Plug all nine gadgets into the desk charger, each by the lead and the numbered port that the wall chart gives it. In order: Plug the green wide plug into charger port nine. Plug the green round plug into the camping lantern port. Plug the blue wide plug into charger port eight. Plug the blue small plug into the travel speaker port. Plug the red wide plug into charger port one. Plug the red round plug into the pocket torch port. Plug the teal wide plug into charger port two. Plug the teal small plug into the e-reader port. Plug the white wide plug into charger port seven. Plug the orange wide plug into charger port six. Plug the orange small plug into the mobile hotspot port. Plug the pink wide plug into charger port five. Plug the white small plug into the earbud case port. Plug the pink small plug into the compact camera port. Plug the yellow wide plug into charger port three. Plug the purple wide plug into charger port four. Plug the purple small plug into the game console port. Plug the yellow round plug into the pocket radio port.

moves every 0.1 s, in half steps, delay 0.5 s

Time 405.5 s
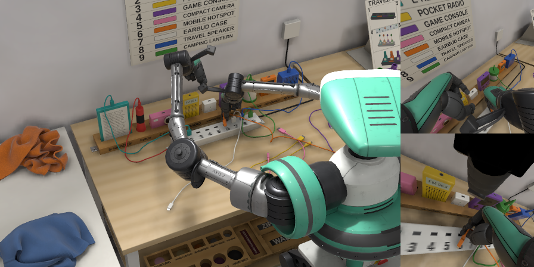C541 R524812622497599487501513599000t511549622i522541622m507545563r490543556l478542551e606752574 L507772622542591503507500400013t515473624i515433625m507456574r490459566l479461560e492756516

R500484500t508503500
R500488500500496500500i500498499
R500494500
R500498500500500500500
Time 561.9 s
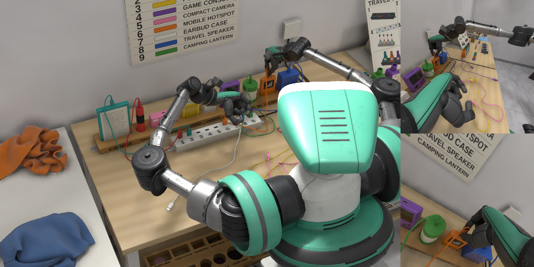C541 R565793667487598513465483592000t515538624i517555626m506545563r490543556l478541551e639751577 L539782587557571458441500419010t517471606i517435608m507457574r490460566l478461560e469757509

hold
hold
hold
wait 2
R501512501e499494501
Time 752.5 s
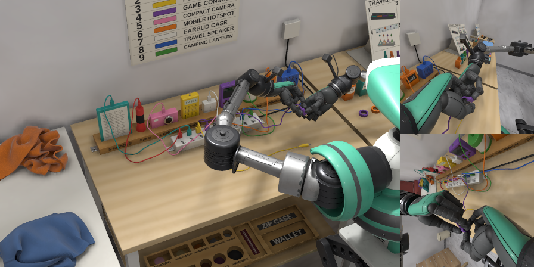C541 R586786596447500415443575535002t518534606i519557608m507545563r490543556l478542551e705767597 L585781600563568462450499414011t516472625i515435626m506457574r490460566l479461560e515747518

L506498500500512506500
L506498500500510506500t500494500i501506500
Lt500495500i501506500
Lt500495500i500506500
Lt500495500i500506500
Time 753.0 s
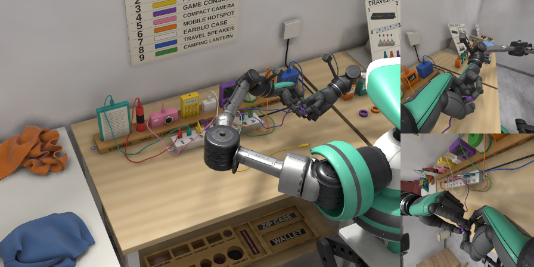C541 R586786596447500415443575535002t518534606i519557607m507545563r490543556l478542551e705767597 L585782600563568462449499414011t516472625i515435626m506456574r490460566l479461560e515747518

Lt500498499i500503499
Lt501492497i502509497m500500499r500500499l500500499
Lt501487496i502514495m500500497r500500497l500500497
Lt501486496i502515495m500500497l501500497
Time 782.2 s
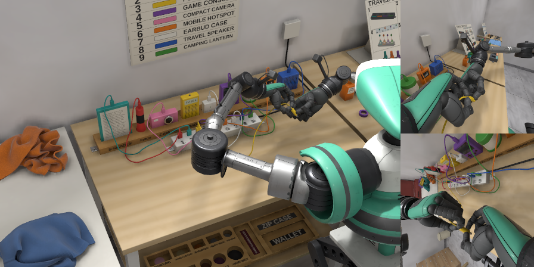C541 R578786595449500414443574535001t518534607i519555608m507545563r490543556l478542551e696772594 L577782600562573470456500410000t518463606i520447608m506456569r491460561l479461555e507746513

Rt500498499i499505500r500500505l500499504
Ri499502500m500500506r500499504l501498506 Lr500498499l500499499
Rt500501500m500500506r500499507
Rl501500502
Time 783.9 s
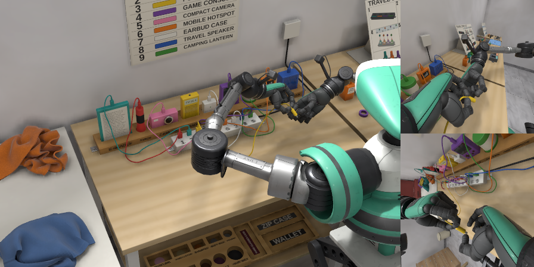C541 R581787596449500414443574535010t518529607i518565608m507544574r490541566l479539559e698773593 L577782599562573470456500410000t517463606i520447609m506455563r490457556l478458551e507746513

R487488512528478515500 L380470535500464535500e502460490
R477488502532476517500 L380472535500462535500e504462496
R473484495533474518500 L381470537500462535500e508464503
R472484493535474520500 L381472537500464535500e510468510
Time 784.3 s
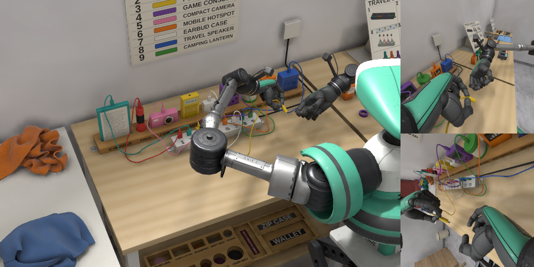C541 R589790603450501414441572536010t518529607i518565608m507544574r490541566l479539559e701773592 L567780603557579477466497406000t517463606i520447609m506455563r490457556l478458551e506742510

R472486493535476520500 L381472537500464535500e514470517
R472484493535476520500 L383474538500464535500e518470522
R473486495535476517500 L387474540502464534500e521470532
R473486495535474517500 L394480541500468533500e525478539
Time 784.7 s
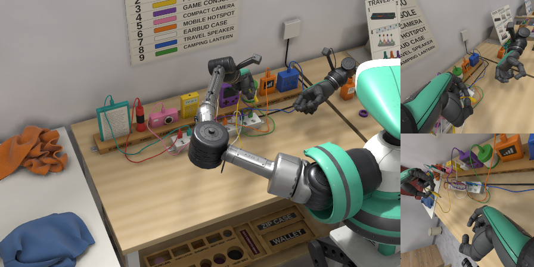C541 R588789606462513409429559538010t518529607i518565608m507544574r490541566l479539559e695773594 L543775610542590489492492401000t517463606i520447609m506455563r490457556l478458551e506733507

R475484493533474518500 L408488548500474527500e529490552
R473486492533474518500 L423504552499480520500e536502565
R473486492535476520500 L446518556501488513500
R475486493533476518500 L466528551501494507500
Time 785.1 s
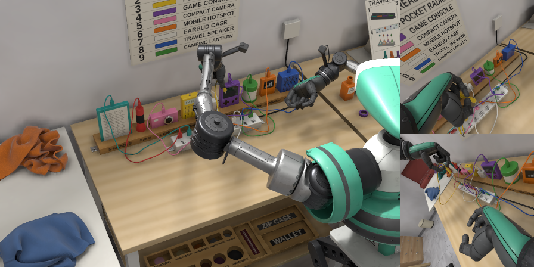C541 R582787605475532408416539537010t518529607i518565608m507544574r490541566l479539559e687772596 L518769618522598497519493402000t517463606i520447609m506455563r490457556l478458551e509727510

R478484494532478517500 L482532539501498504500
R482488492526482514500 L491530525
R488492492518486511500 L495524513
R490494495512490508500 L498518504t501492496i501509494
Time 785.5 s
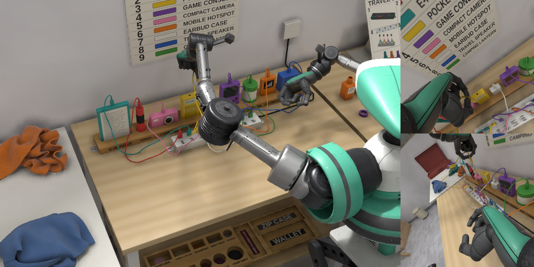C541 R577785604486551415406520527010t518529607i518565608m507544574r490541566l479539559e679770598 L498767627505600500538498408000t517463606i520447609m506455563r490457556l478458551e515725520

Lt501495498i501506496
hold
hold
Li500507496
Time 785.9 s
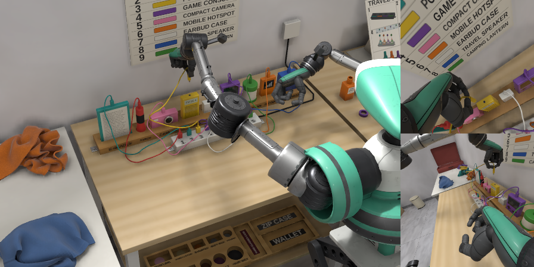C541 R573783603492567426401504515010t518529607i518565608m507544574r490541566l479539559e673768598 L492772636502600500541500409000t517463606i520447609m506455563r490457556l478458551e520730530

hold
Lt501494497
hold
hold
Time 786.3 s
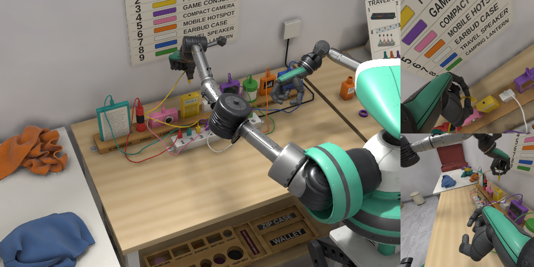C541 R572782603493571430401500511010t518529607i518565608m507544574r490541566l479539559e672768598 L492775636501600501541500409000t517463606i521447609m506455563r490457556l478458551e520731531

Lt501493497i500508495
hold
hold
hold
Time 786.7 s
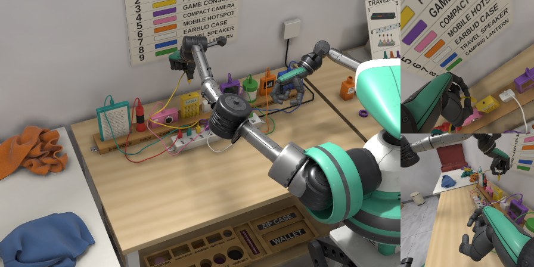C541 R572782603492571430401500511010t518529607i518565608m507544574r490541566l479539559e672768598 L492775636501600501541500409000t517464606i520447609m506455563r490457556l478458551e520731531

hold
L503504500501500501500
L503508500501500504500
L503516500503500509500
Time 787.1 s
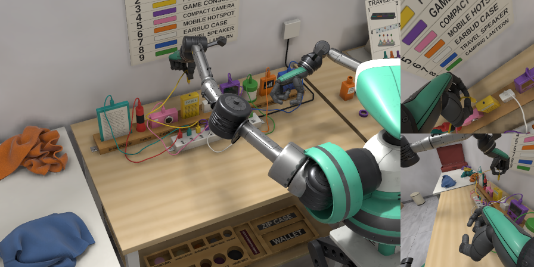C541 R572782603492571430401500511010t518529607i518565608m507544574r490541566l479539559e672768598 L492775636501600501541500409000t517464606i519447609m506455563r490457556l478458551e520731531

L504522502505500512500
L506530500505500512500
L506530500505500512500
L503528500504500510500
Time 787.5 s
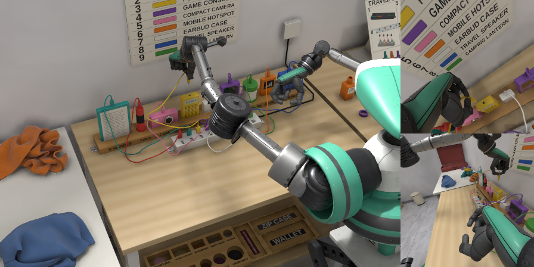C541 R572782603492571429401500511010t518529607i518565608m507544574r490541566l479539559e672768598 L492775636501600501541500409000t517464606i519447609m506455563r490457556l478458551e520731531

L504520502503500506500e499498496
L501514499e501494499
L501506501501500501500e501498501
L500502500
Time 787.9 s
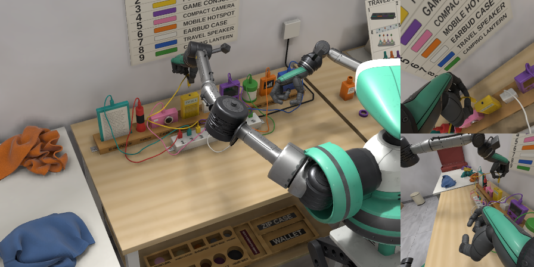C541 R572782603492571429401500511010t518529607i518565608m507544574r490541566l479539559e672768598 L492780637494600503540506409000t517464606i519447609m506455563r490457556l478458551e518731528

hold
hold
hold
hold
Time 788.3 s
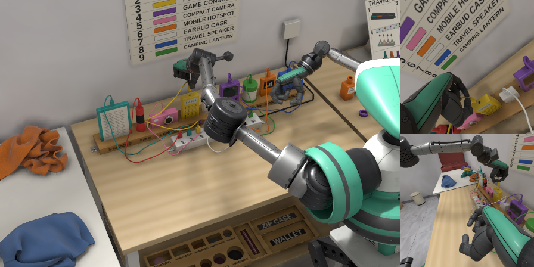C541 R572782603492571430401500511010t518529607i518565608m507544574r490541566l479539559e672768598 L493784637489599505540509409000t517464606i519447609m506455563r490457556l478458551e517731527

hold
hold
L499498499
hold
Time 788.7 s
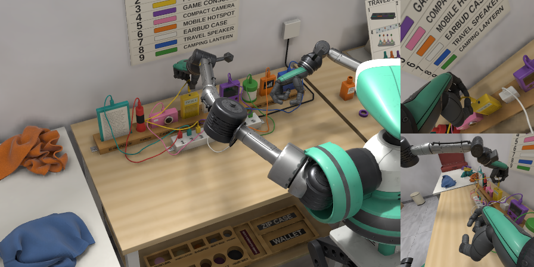C541 R572782603492571429401500511010t518529607i518565608m507544574r490541566l479539559e672768598 L493785637489599506540510409000t517464606i519447609m506455563r490457556l478458551e517731527

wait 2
L500504500
L500510500
L500512500
L500508500
L500508500
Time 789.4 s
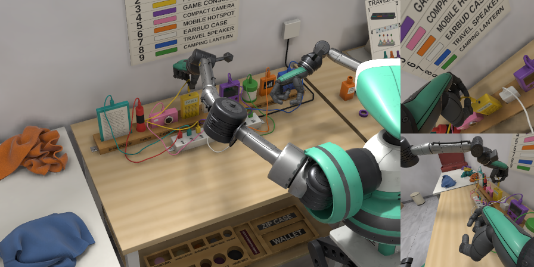C541 R572782603492571430401500511010t518529607i518565608m507544574r490541566l479539559e672768598 L493785637489599506540510409000t517464606i519447609m506455563r490457556l478458551e517731527

L500508500
L500512497
L500514497
Lt502492496i502509495
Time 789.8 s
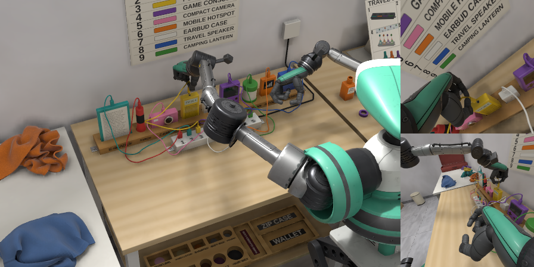C541 R572782603492571430401500511010t518529607i518565608m507544574r490541566l479539559e672768598 L492786637489599506540510409000t517464606i519447609m506455563r490457556l478458551e517732527

Lt502491495i502510494
Lt501490495i502511493
L500508500t502489494
L500508500t502488494i502512492
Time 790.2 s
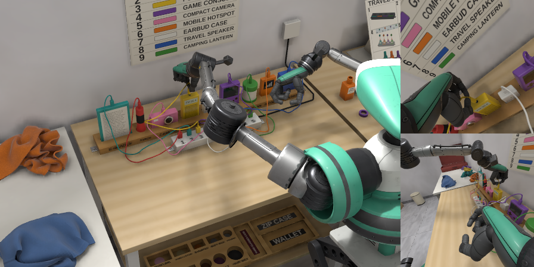C541 R572782603492571430401500511010t518529607i518565608m507544574r490541566l479539559e672768598 L492788637489599506540510409000t517464606i519447609m506455563r490457556l478458551e517732528

hold
hold
hold
L500510500
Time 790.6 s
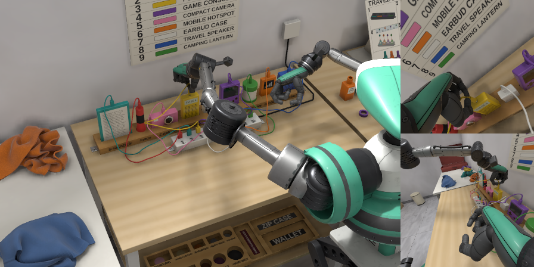C541 R572782603492571430401500511010t518529607i518565608m507544574r490541566l479539559e672768598 L492788637489599506540510409000t517464606i520447609m506455563r490457556l478458551e517733527

L500512500497500500500
L500516500
L500520500
L500524500
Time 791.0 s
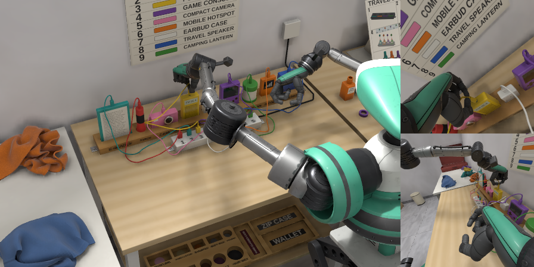C541 R572782603492571430401500511010t518529607i518565608m507544574r490541566l479539559e672768598 L492789637489599506540510409000t517464606i519447608m506455563r490457556l478458551e517733527

L500528500
L500530500
L500530500
hold
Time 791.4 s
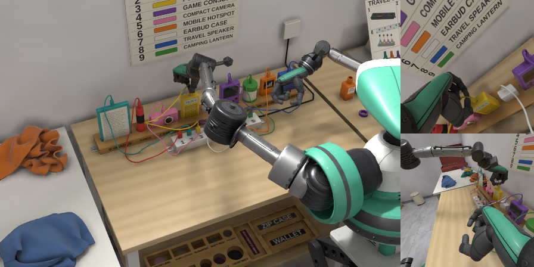C541 R572782603492571430401500511010t518529607i518565608m507544574r490541566l479539559e672768598 L492789637489599506540510409000t517464606i519447608m506455563r490457556l478458551e517733528

hold
hold
hold
L500512500t502489495i502511494m500500501l500500501
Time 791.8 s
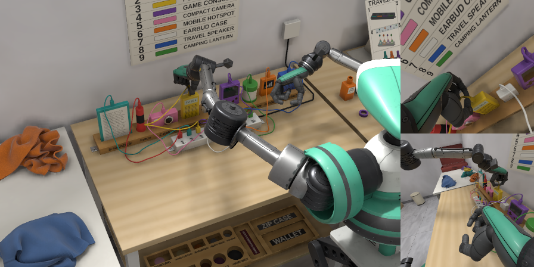C541 R572782603492571430401500511010t518529607i518565608m507544574r490541566l479539559e672768598 L493791637489599506540510409000t517464606i519447608m506455563r490457556l478458551e517734528

L499504499t501495498i500502497m500501505r500500503l501502502
L500502500t501504501i499492499m500499507r500501504l501503505
L500500500t501508501i499487500m500501506r500502508l501502507
L500492500t500510502i498487501m500500504
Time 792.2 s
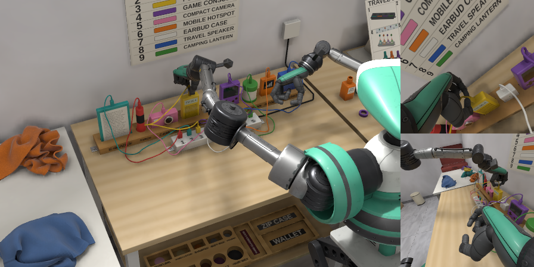C541 R572782603492571430401500511010t518529607i518565608m507544574r490541566l479539559e672768598 L493791637489599506540510409000t517464606i519447608m506455563r490457556l478458551e517734528

L500484500t500508501i499494501m500500503r500501504
L500472500t500502500m500500504r500500502l500500502
L500466500
L500464500t500498500r500500501e506478500
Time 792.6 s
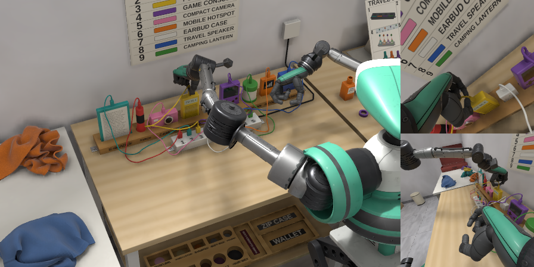C541 R572782603492570429401500511010t518529607i518565608m507544574r490541566l479539559e672768598 L493791637489599505540509409001t517465605i519443607m507455568r490458560l479461554e517734528

L501468499e504482502
L501480499
hold
hold
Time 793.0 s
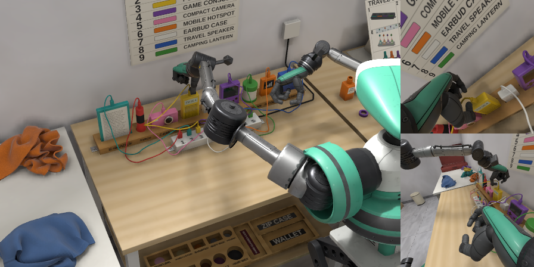C541 R572782603492571430401500511010t518529607i518565608m507544574r490541566l479539559e672768598 L492787637489599505540509409013t517473607i517434608m507456573r490459565l479461559e517733528

L500500500
L501498499
L506490489
L512482475
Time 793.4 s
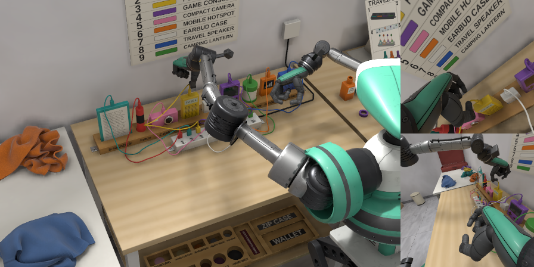C541 R572782603492571430401500511010t518529607i518565608m507544574r490541566l479539559e672768598 L493782637489599505540509409011t517472607i517434608m507456574r490459566l479461560e518730528

L526474454
L542470436500500497500
L564474422497500494500e470466424
L580484412496500493500e473472421
L595500411495500491500e478482433
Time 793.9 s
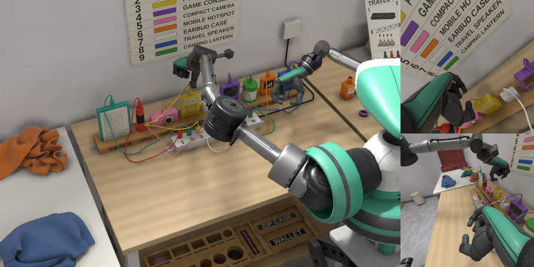C541 R572782603492570429401500511010t518529607i518565608m507544574r490541566l479539559e672768598 L493781636489599505540509409011t517472607i517434608m507456574r490459566l479461560e517730527

L601512415495500488500e482490440
L595516423493500487500
L580516434493500490500
L560512453495502491500
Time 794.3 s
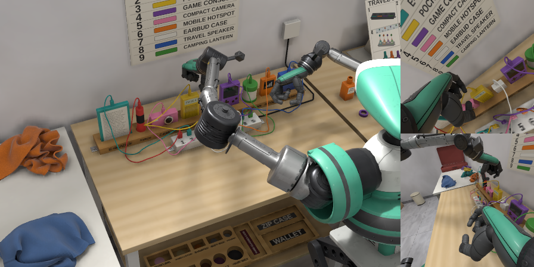C541 R572782603492570429401500511010t518529607i518565608m507544574r490541566l479539559e672768598 L503776622490599505540508409011t517472607i517434608m507456574r490459566l479461560e512724514

L539510469
L519504485
hold
hold
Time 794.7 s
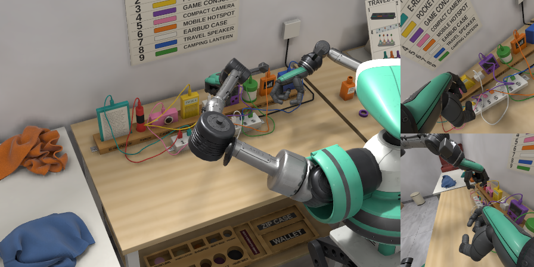C541 R572782603492571429401500511010t518529607i518565608m507544574r490541566l479539559e672768598 L522778606497600502541503409011t517472607i517434608m507456574r490459566l479461560e508721501

L501500499
hold
R501498499t499498500i499503500 Lt500504500i500497500
R510498496t499492500i499508500 L502498487t499509500i499492500
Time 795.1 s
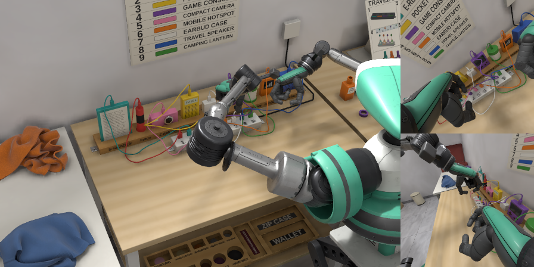C541 R572782603492570429401500511010t518529607i518565608m507544574r490541566l479539559e672768598 L529780600500600501540501409011t517472607i517434608m507456574r490459566l479461560e506722497

R520500492t499491501i499509500 L504498469
R537500484 L509498442e490508452
R550498481t499497500 L511500421e488514432
R557498477t500499499 L513500408e484540422
R556500478e562500494 L512500410e486554423
R544502483 L507500428
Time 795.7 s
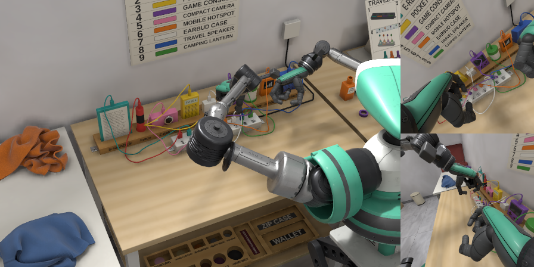C541 R572782603492571430401500511015t517526607i517568608m507544574r490541566l479539559e673768598 L529780599500600500540500408017t517476607i517430608m507456574r490459566l479461560e506722497

R530500488 L506500454
R514498495 L504500477
hold
hold
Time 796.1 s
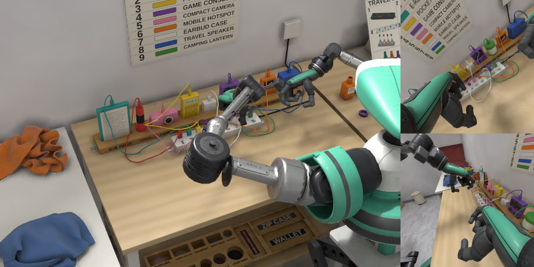C541 R581782599492571430401500511025t516519607i517574608m507544574r490541566l479539559e683769597 L531779585500600501540501408024t516480607i516426608m507456574r490459566l479461560e504727484

hold
hold
hold
hold
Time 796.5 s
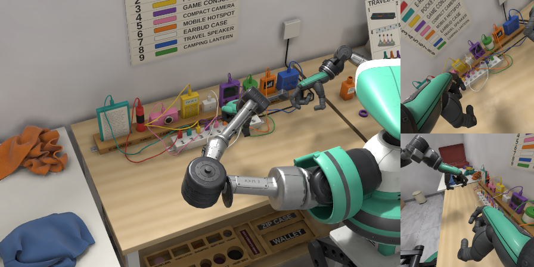C541 R588782596492571430401500511025t517519606i517574608m507544574r490541566l479539559e690769596 L532780574500600501540501408024t516480607i516426608m507456574r490459566l479461560e503734474

hold
hold
hold
hold
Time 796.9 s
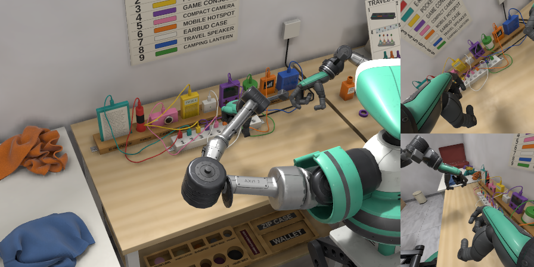C541 R588782597492570429401500511025t517519606i517574608m507544574r490541566l479539559e690769596 L532780574500600500540500408024t516480607i516426608m507456574r490459566l479461560e503733474

hold
hold
hold
hold
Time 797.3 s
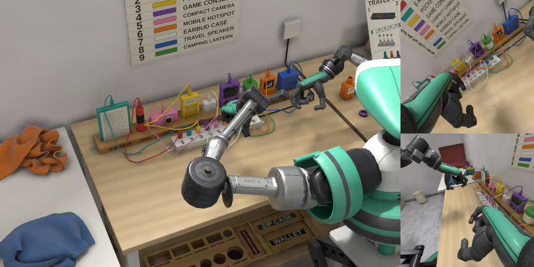C541 R588782597492570429401500511025t517519606i517574608m507544574r490541566l479539559e690769596 L532780574500600500540500408024t516480607i516426608m507456574r490459566l479461560e503733474

hold
hold
hold
hold
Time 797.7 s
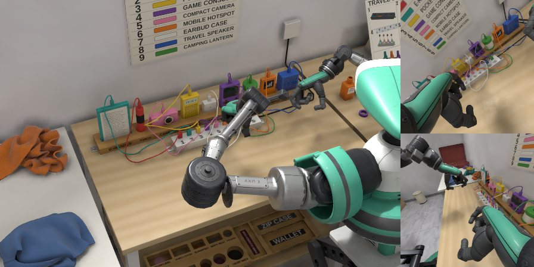C541 R588782597492570429401500511025t517519606i517574608m507544574r490541566l479539559e690769596 L532780574500600500540500408024t516480607i516426608m507456574r490459566l479461560e503733474

done
